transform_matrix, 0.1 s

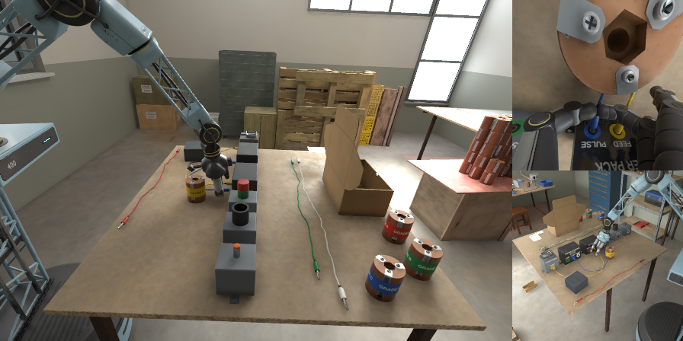R 780 21 815, 15 13 -98, 9 99 14, 0, tips 0 -13 158, 30 98 175, 0 9 158, -30 97 175. Base. Camera 697 -836 1360, 23 86 -46, 97 -24 4
matrix: -0.985 0.086 0.152 0.780 0.106 0.986 0.129 0.021 -0.139 0.143 -0.980 0.815; gripper: 0.000; thumb: 0.000 -0.013 0.158; index: 0.030 0.098 0.175; middle: 0.000 0.009 0.158; ring: -0.030 0.097 0.175
base: 0.000 0.000 0.000

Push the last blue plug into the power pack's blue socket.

matrix: -0.984 0.075 0.160 0.799 0.096 0.987 0.130 0.017 -0.148 0.144 -0.979 0.816; thumb: 0.000 0.006 0.143; index: 0.030 0.096 0.176; middle: 0.000 -0.021 0.137; ring: -0.030 0.094 0.176
